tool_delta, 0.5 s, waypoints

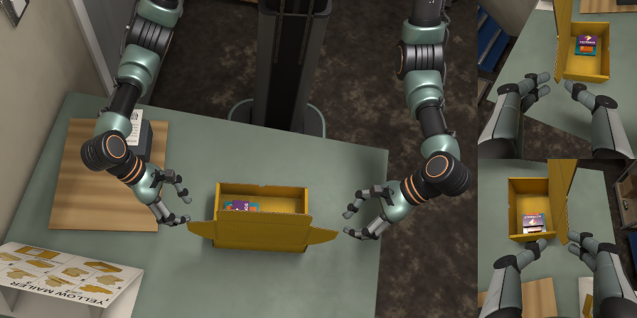R -113 1060 398, 61 76 -22, -16 -15 -98, 31, tips 0 -25 145, 12 23 147, -12 25 147. L 260 1052 363, -66 74 -16, -7 16 98, 21, tips 0 20 145, 12 -19 146, -12 -19 146. Base. Camera 1278, 1 90 44, 100 -1 0

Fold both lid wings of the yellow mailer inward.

R498515491498504500492t500503500i500497500m500495500 L500500500500500500502t500501500i500499500m500499500 B500500500
